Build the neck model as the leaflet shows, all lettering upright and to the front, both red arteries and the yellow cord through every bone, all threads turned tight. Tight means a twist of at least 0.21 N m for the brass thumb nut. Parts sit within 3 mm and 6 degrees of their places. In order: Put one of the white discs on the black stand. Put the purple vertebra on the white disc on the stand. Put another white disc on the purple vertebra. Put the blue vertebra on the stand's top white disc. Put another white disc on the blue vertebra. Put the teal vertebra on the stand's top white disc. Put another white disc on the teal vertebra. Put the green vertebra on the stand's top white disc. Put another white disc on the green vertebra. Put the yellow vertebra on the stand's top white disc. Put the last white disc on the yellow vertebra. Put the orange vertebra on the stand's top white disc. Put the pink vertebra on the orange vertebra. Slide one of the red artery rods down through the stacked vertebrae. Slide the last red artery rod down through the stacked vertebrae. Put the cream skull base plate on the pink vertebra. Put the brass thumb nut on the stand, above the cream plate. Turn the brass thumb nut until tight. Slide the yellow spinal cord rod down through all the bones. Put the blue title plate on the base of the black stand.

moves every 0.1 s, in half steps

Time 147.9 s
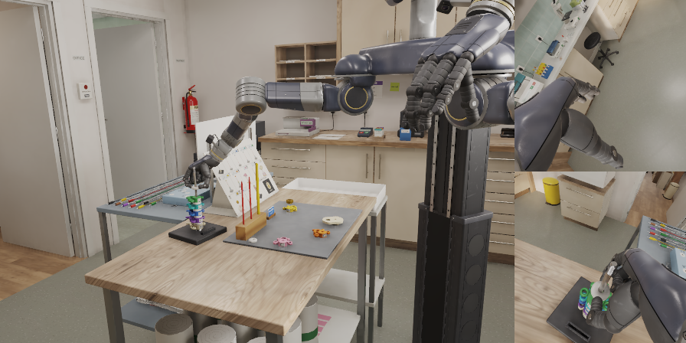C513 R438601606483591463410501543014t518526606i518565608m506544566r490542559l479541554e494516554 L563518393500600500592500540096t515512623i521394624m504394625r487393622l472396602e644519393

R504546501t500501500m500500499l500500499
R504528501t500502500r500501499
R503514500t500501499
hold
hold
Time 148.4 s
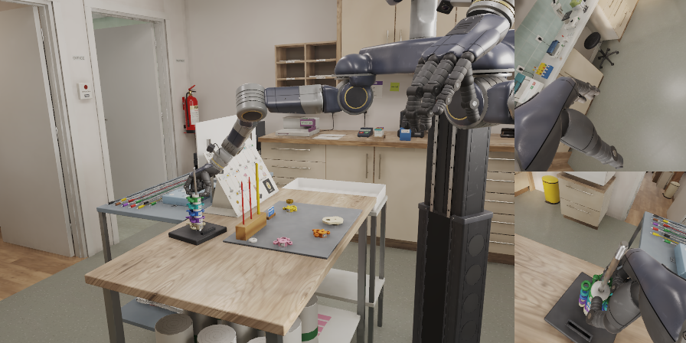C513 R438607606483591463410501543014t518526606i517565608m506544565r490542558l479541553e494521555 L563519393500600500592500540096t515512623i521394624m504394625r487393622l472396602e644519393

Rt499500500
Ri500497499
Rt500501500i500499500
Rt500499500i500501500
Rt500498500i500502500
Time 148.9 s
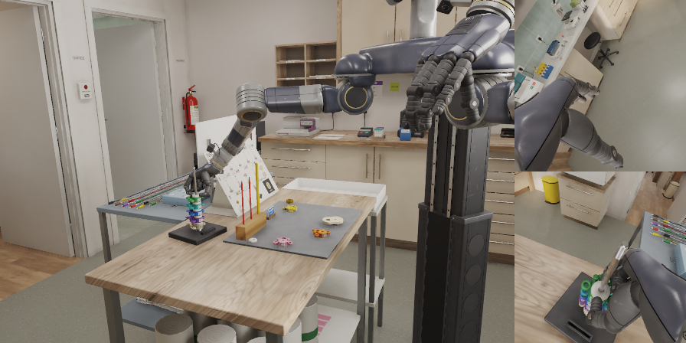C513 R438607606483592463410501543015t518525606i517566608m506544565r490542558l479541553e494521555 L563519393500600500592500540096t515512623i521394624m504394625r487393622l472396602e644519393

R502498501t500496500i500503500
hold
Rt500500499i499502500
Rt499501500i499503500m500499503r500500502l500500502
Rm500499505r500500503l500499504
